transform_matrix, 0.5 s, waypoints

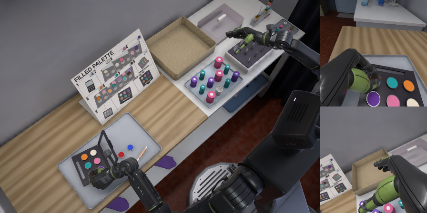R 504 -305 295, 41 75 -52, 86 -51 -7, 96, tips 15 -12 123, 21 106 124, 4 106 125, -13 107 122, -28 104 102. L 526 543 43, 67 13 -73, 19 -98 0, 0, tips 15 -35 124, 16 -53 126, 6 -43 74, -10 -40 66, -21 -39 60. Base. Camera 72 558 1378, 33 -32 -89, -67 -74 1
right matrix: 0.316 0.856 0.408 0.504 0.418 -0.512 0.750 -0.305 0.852 -0.067 -0.520 0.295; gripper: 0.096; thumb: 0.015 -0.012 0.123; index: 0.021 0.106 0.124; middle: 0.004 0.106 0.125; ring: -0.013 0.107 0.122; little: -0.028 0.104 0.102
left matrix: 0.714 0.190 0.674 0.526 0.138 -0.982 0.131 0.543 0.686 -0.001 -0.727 0.043; gripper: 0.000; thumb: 0.015 -0.035 0.124; index: 0.016 -0.053 0.126; middle: 0.006 -0.043 0.074; ring: -0.010 -0.040 0.066; little: -0.021 -0.039 0.060
base: 0.000 0.000 0.000

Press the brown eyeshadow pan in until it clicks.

right matrix: 0.315 0.856 0.409 0.503 0.418 -0.512 0.750 -0.306 0.852 -0.066 -0.520 0.295
left matrix: 0.714 0.190 0.674 0.525 0.138 -0.982 0.131 0.543 0.687 -0.001 -0.727 0.028; thumb: 0.015 -0.041 0.125; index: 0.017 -0.051 0.125; middle: 0.006 -0.043 0.073
